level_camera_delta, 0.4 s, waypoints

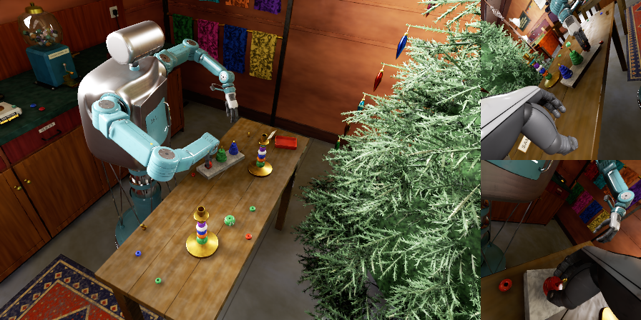R -98 948 1106, 0 100 0, 3 0 100, 25, tips 16 26 125, 24 66 125, 6 66 126. L 1 907 1453, 0 100 0, -44 0 90, 50, tips 15 -14 125, 24 -79 125, 6 -79 125. Base. Camera 1010, 4 64 77, 100 -6 0

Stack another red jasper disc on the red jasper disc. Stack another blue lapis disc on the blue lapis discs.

R500499500500500500506t500498500i500503500m500503500 L500500500500500500501t500500500i500500500m500500500
